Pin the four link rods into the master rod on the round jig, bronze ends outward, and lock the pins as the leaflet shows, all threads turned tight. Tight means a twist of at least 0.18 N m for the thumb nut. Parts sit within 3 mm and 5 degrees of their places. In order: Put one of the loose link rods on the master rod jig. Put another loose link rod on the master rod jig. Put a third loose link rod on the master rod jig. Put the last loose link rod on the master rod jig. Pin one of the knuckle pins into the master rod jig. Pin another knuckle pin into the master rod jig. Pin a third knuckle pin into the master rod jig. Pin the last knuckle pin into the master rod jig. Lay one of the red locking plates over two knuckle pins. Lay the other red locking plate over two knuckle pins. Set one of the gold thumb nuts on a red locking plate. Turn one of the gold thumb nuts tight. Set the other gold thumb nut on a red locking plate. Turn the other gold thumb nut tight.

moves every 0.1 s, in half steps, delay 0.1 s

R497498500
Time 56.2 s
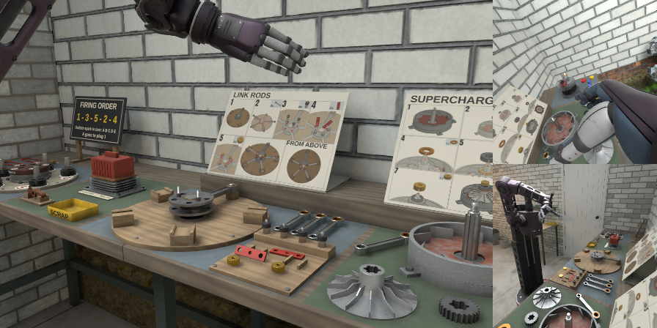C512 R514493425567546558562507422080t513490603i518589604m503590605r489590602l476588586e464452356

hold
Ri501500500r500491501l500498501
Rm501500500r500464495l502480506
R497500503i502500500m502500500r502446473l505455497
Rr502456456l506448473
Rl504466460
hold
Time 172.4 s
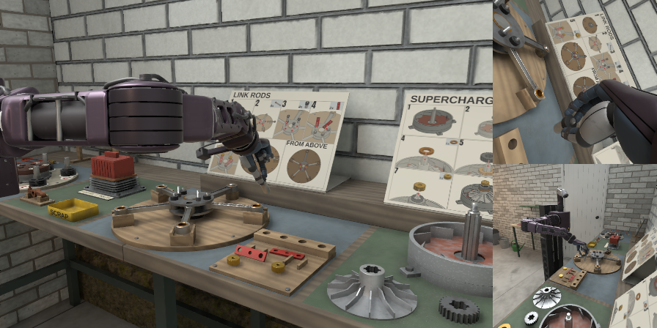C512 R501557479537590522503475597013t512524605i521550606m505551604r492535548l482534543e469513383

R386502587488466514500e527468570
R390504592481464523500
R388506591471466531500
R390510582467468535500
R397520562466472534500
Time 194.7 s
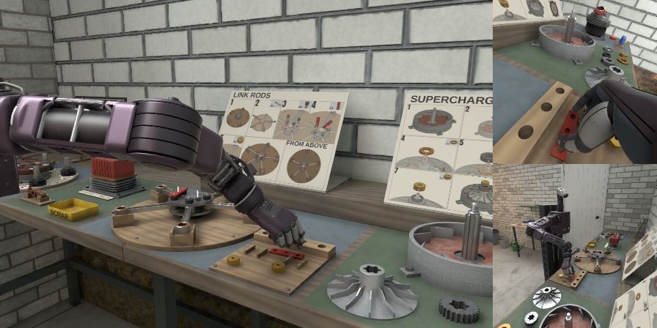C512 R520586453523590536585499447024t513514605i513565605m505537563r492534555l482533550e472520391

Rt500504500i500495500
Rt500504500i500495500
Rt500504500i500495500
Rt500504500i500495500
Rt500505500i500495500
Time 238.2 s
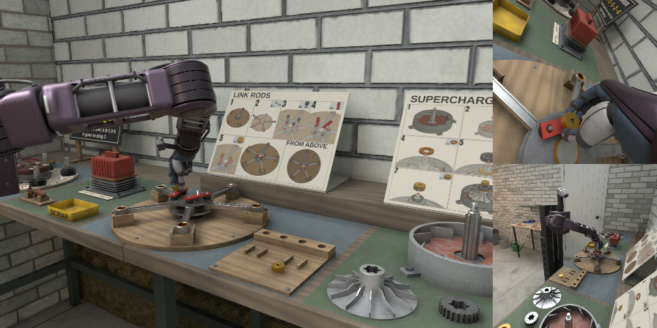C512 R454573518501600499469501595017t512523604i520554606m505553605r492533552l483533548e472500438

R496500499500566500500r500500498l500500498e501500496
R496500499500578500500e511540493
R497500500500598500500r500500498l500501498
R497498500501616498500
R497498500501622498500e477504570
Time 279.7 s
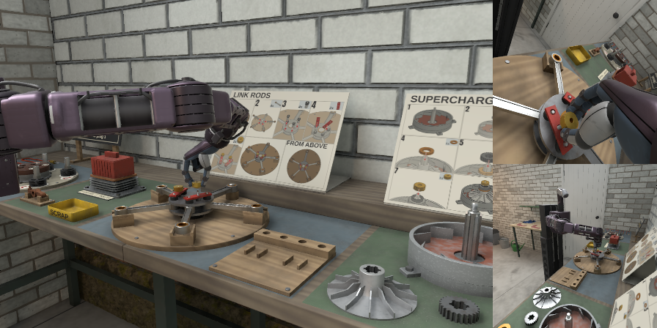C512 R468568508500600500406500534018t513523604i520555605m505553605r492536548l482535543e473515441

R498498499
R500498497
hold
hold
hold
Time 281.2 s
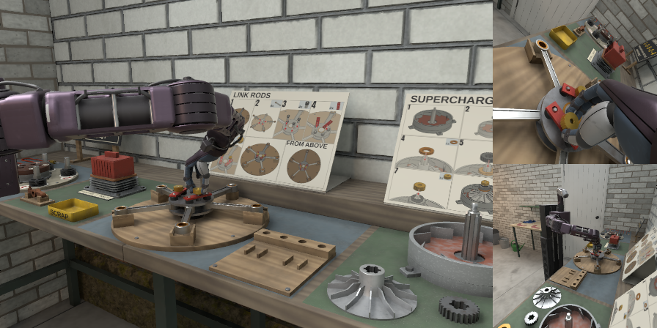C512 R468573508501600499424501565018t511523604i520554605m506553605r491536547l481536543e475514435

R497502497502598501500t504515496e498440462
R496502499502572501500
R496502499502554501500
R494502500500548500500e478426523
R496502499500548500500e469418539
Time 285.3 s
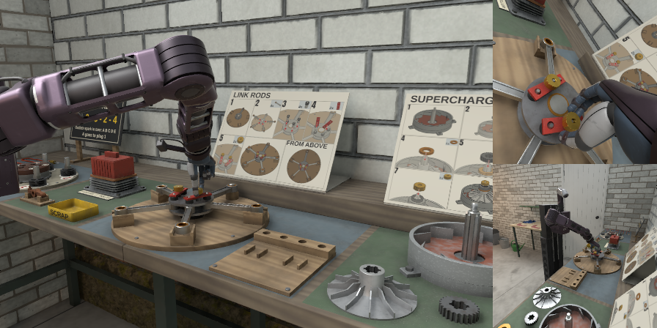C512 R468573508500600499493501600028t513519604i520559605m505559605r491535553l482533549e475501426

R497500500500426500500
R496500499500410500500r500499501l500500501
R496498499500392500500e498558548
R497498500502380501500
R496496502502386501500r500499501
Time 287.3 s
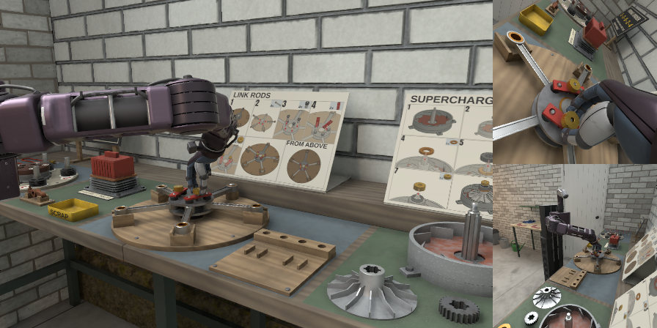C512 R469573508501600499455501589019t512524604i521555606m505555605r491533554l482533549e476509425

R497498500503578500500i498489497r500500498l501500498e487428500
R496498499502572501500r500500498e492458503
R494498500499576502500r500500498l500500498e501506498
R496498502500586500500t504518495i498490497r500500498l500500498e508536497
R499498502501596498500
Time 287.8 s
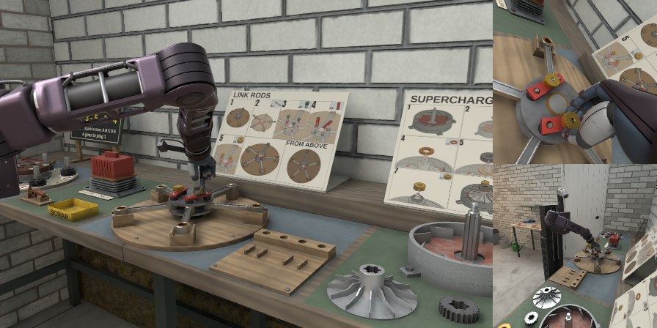C512 R468573508500600499511501599018t511524604i521554605m505555605r492533551l483533546e475501425

R499498502501608498500i498491497r500501498l500501498
R499498502501618498500e487496573
R499498502500622500500e472470597
R499500502500622500500e452444617
R499500502498622499500t504518494r500501499l500501499e433430624
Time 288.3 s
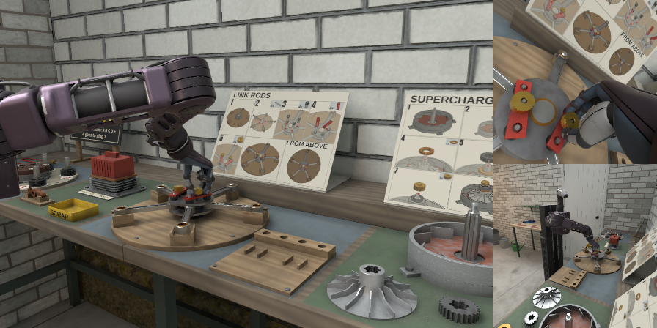C512 R468573508499600500588501547018t512523605i520554605m505554605r492534549l482534544e471501442

R500498500498624499500e418428624
R500498500498626499500e415450612
R500498500498612499500e429474586
R499498502498572499500r500501499
hold
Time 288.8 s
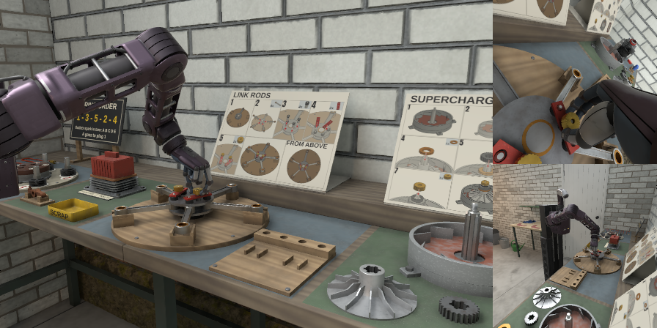C512 R468573508500600500592500462018t511523604i520554605m505554605r492535548l482535543e456491462

R500498500500506500500
hold
Rt505517495i499492497m500493497
R500498500500496500500t502508498i499496499m500497499
R500498500500490500500t500499500i500501500m500501500
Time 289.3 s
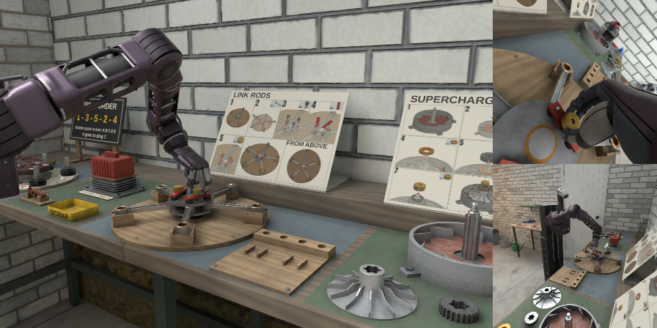C512 R468573508501600500587499451018t511523604i520554605m505554605r492536547l482535543e454491465

R500498500500458500500t500497500i500503500m500503500
R500498500499418502500t500496500i500505500m500505500
R498500499499388502500m500503500
R494500498500376503500m500502500e558502407
R493500499500374503500r500500501l500500501e579540383
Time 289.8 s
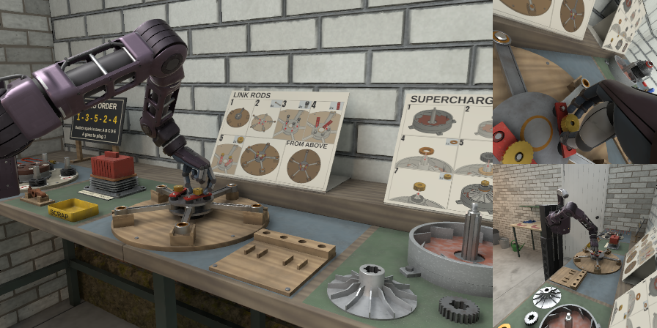C512 R469573508500600499600500503027t511518604i520558605m505559605r492536547l482535543e458488458

R496498502502376501500t501500500i500501500r500497503l501498502e585574367
R500498500503378500500t501501500r500498505l500499504e568584371
R501498498501378498500m501501500r500499503l500499503
R501498498501392498500t501501500r500500502
R499496502502410501500r500500502l500500501
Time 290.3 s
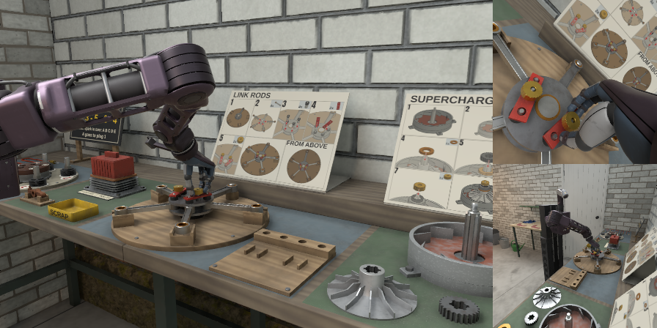C512 R468573508500600499550501587028t512519604i520560605m505559605r492534551l482533546e473500431

R499498502502424501500l500500501
R502498501500430500500r500500502l500500501e501500490
R502498501501432498500r500500502l500500501
R499500502500432500500r500500502l501500503
R497498500500430500500
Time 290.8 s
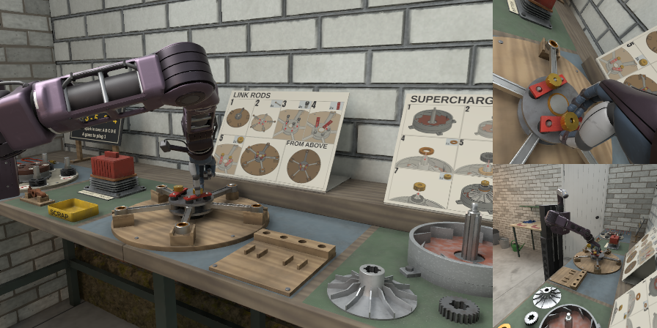C512 R468573508501600499490501600028t512519604i520560605m506560605r492534554l482533548e474500425

R497500500500420500500l500500501
R497498500500404500500
R497500500500388500500e496554563
R496498502502378501500l501500500
R496498502502396501500
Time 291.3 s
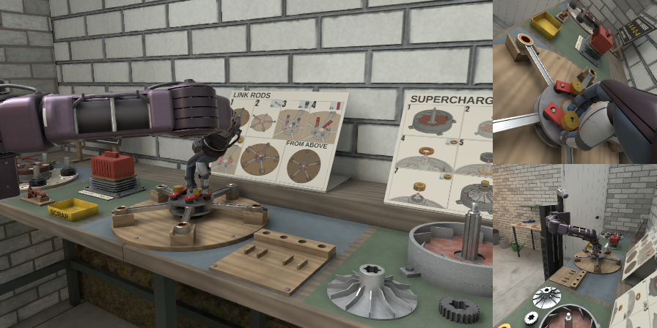C512 R469573508500600500419501558028t512519604i520560605m506560605r492534555l482533550e475517434

R494500500502438501500
hold
R497498497
R498498499498500499500
hold
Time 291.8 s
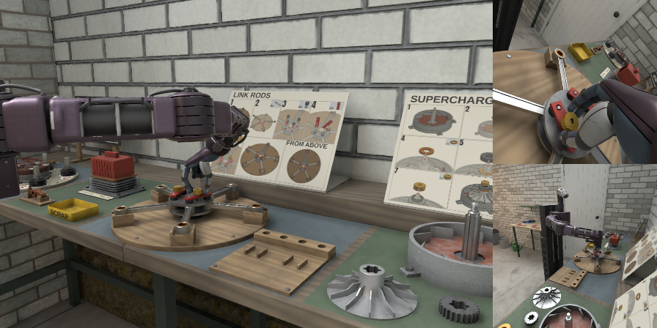C512 R468573508499600500406499534028t512519604i520560605m506560605r492534555l483533550e473519441

hold
hold
hold
R497498497501504498500t500505500i500495500m500495500
R497498497501508498500
R497498497500516500500t500505500i500495500
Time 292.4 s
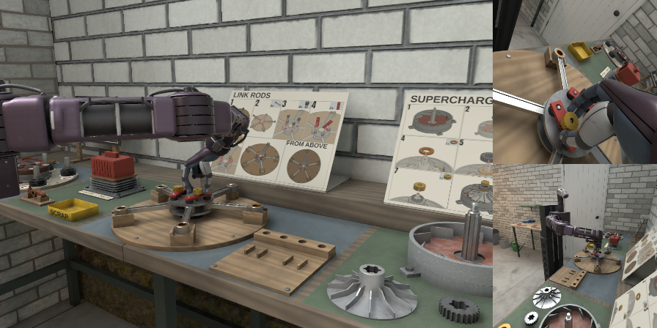C512 R468573508500600500407500536022t512522605i520556605m506557605r492534555l483533550e474519440

R496498499500528500500t500499500i500495500m500498500
R497498500498560499500t501506498i499497499m500497499
R498498499498592499500t502513496i499495498m499494498r500500498l500500498e513464427
R498498499500610500500t502517495i499494498m499493497
R498498499501612498500t502517495i499492498m499492497r500500497l500500498
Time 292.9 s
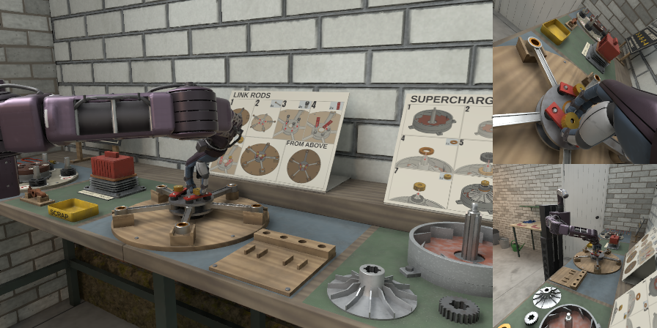C512 R468573508501600499438501579018t513525604i520555605m505556605r492534554l482533548e476514428

R499498502503600500500t502515495m500491496l500500498e495428469
R499498502503584500500r500500498
R497498500502574501500t501515495i498492497r500500498l500500498e488438505
R496500499499572502500t500514496m500492497r500500498e496480499
R497500500499580502500t500510497i499494498m500494498r500500498l500501498e506526492
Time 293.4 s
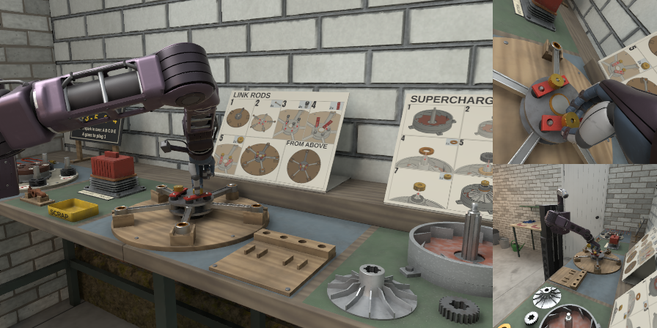C512 R468573508500600500498500600017t513525604i520554605m505556605r492533551l482533546e474501425

R500498500500588500500t502512496i499494498m500492497r500500498
R500498500501602498500t503514496i499493498m499491497r500501498l500501498
R500498500501612498500i498492498e493510557
R499498502501620498500e484490581
R499498502500622500500t501515496r499501499l500501499e464460606
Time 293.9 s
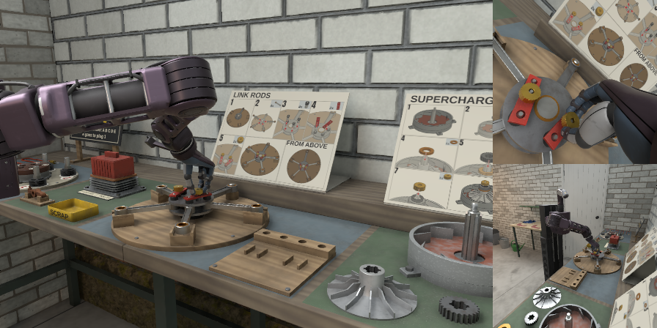C512 R468573508499600500576501565017t513525604i520555605m505555605r492534548l482535543e474505433

R498500499498624499500t500512496i499493498m500493497e444436621
R498500499498622499500t500510497i499495498m500495498e426426624
R500498497498624499500r500501499e414434619
R500498497500622497500t499511497e417460603
R498498499500594497500i499495499e436482575
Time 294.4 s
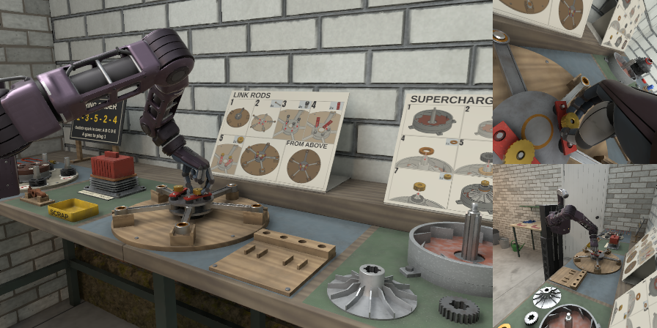C512 R468573508500600500596500471018t513523604i520554605m505555605r492536547l482536543e457491461

R497498497500550500500t500514496i499495499m500494498r500501500
R497498497500516500500t501516495i499494498m500493497
Rt501514496i499494498
R497498497t501516495
R497498497500496500500t501512497i499495499m500495498
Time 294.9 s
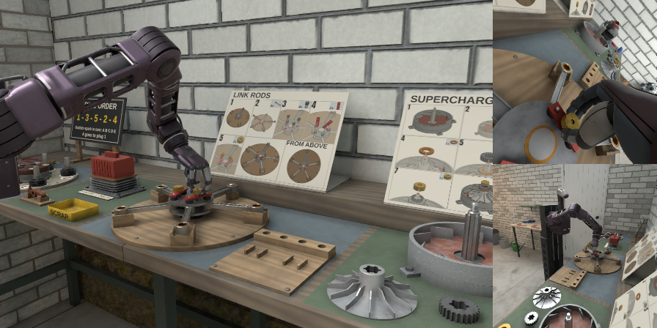C512 R468573508501600500586499449018t512523604i520554605m505555605r492536547l482536543e453490465

R497498497502492501500t500503500i500499500m500499500
R497498497502478501500t500499500i500501500m500501500
R498498499500440500500t500497500i500503500m500504500
R498500499499402502500m500503500e532480444
R497500497499378502500i500502500e552492418
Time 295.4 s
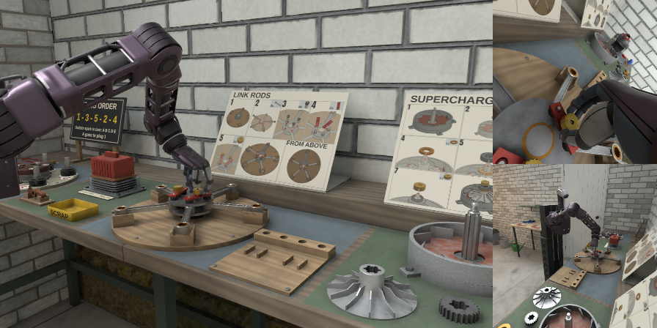C512 R468573508501600499598499480025t513520604i520556605m505558605r492536547l482536543e456488460

R494500498500372503500e575522391
R494500500502372501500i500501500r500499502l500499502e586556371
R496500502502374501500t500499500i500501500m500501500r500498503l500499503e582580364
R497498500503374500500i500501500l500499503e562580369
R498496499503378500500i500501500r500498503l501499504
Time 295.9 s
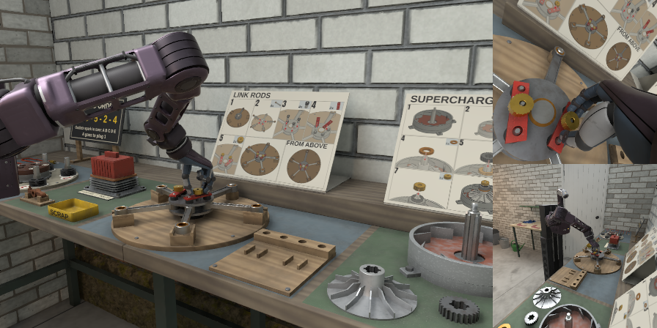C512 R468573508499600499575501566026t512520604i520558605m505559605r492535549l482535545e470495439

R497496500503394500500i500501500r500498503
R496498502503412500500r500500502l501499502
R497498503502422501500r500500501e501498483
R502498501500426500500r500500501l500500501
R502498501501428498500r500500502
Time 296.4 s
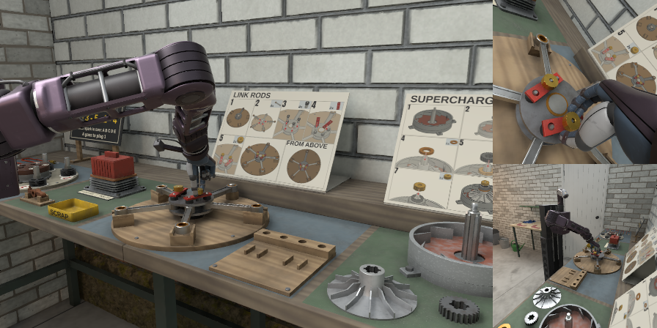C512 R468573508500600499501501600027t512519604i520559605m505559605r492533553l482533548e474501425

R499498502501426498500r500501503l500500501
R497500500500420500500r500500502
R496498499500404500500r500500501
R496500499502390501500l500500501
R494498500502378501500e490546583
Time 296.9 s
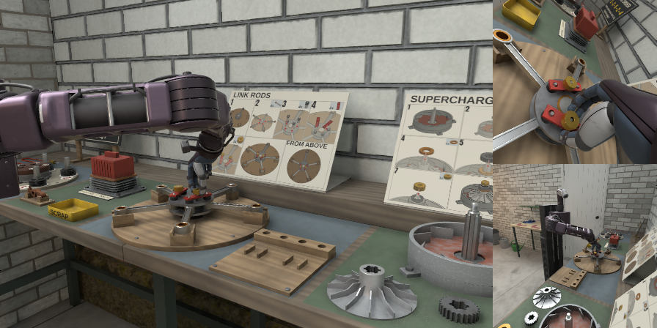C512 R468573508501600499436501576027t512519604i520559605m505559605r492533555l482533549e476515428

R496500502502388501500
R496498502500428500500
R496498499500470500500
hold
hold
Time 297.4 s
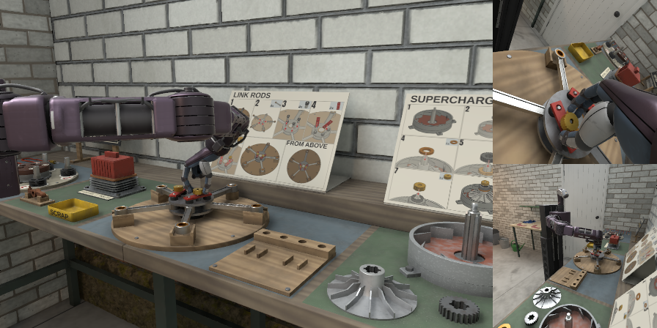C512 R468573508499600500406499534027t512519604i520559605m505559605r492533555l482533550e474519440

R499500502498504499500t500502500i500499500m500498500
R499502502498508499500t500505500i500496500m500496500
R499500502498516499500m500496500
R498500499501528498500t500504500i500496500m500496500
R498498499501560498500t500499500i500496500m500500501
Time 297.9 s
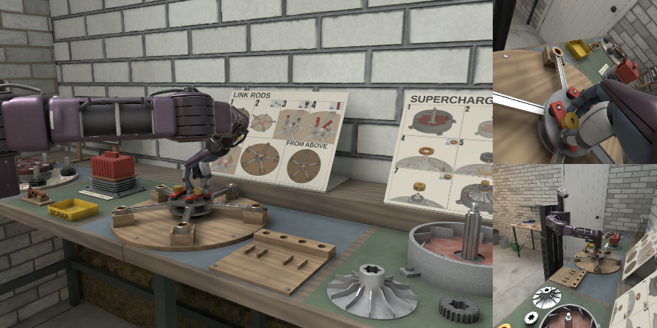C512 R468573508500600500410500543021t512522605i520556605m505556605r492533555l482533550e474519438

R498500499501594498500t501506499i499498500m500498499e513468427
R500498500500610500500t502512497i499496499m500494498r500500498l500500498
R500500500500610500500t502518494i498493497m499491496
R499500502500598500500t501516495i499492497r500500497l501500498e495430469
R499498502503586500500t501516495i499490497m499490496l501500498
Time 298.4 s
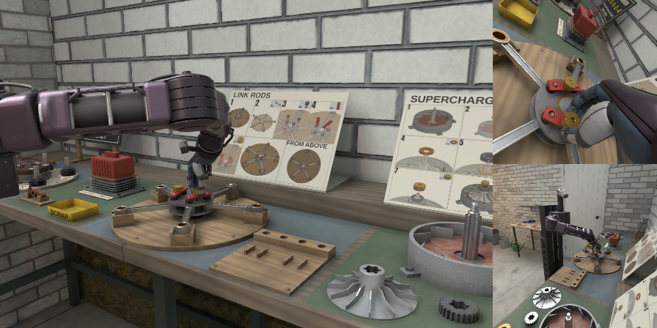C512 R468573508501600499461501592018t513525604i520555605m505556605r492533553l482533548e476512426

R497498500502576501500r500500498e489442501
R497498500499576502500t500516495r500500498l500500498e498488496
R497500500499584502500m500491497r500500498l500500498e507530495
R500498500501594498500
R500498500503606497500t502516495r500500498l500500498
